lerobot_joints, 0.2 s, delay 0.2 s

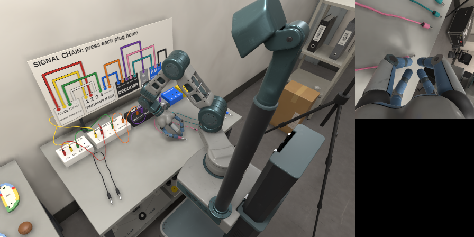R joints 30 -53 37 118 11 67 -150, 366 -52 57, -59 -34 -73, -80 36 48, 24, tips 0 -21 158, 21 0 157, 0 21 157, -22 0 158. Torso joints 594. Base. Camera -173 575 965, 48 -54 -70, -71 -70 6
{"j1.pos": 30.3, "j2.pos": -53.4, "j3.pos": 37.4, "j4.pos": 118.0, "j5.pos": 11.4, "j6.pos": 67.1, "j7.pos": -150.3, "grip.pos": 15, "thumb_x.pos": 0.0, "thumb_y.pos": -21.5, "thumb_z.pos": 157.5, "index_x.pos": 21.4, "index_y.pos": 0.0, "index_z.pos": 157.5, "middle_x.pos": 0.0, "middle_y.pos": 21.5, "middle_z.pos": 157.3, "ring_x.pos": -21.8, "ring_y.pos": 0.0, "ring_z.pos": 157.8, "t1.pos": 593.9, "forward.pos": 0.0, "left.pos": 0.0, "turn_left.pos": 0.0}

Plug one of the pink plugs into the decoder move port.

{"j1.pos": 30.5, "j2.pos": -52.3, "j3.pos": 44.0, "j4.pos": 115.8, "j5.pos": 11.4, "j6.pos": 62.4, "j7.pos": -150.9, "grip.pos": 15, "thumb_x.pos": 0.0, "thumb_y.pos": -21.8, "thumb_z.pos": 157.5, "index_x.pos": 21.4, "index_y.pos": 0.0, "index_z.pos": 157.1, "middle_x.pos": 0.0, "middle_y.pos": 21.3, "middle_z.pos": 156.8, "ring_x.pos": -21.7, "ring_y.pos": 0.0, "ring_z.pos": 157.9, "t1.pos": 593.9, "forward.pos": 0.0, "left.pos": 0.1, "turn_left.pos": 0.0}
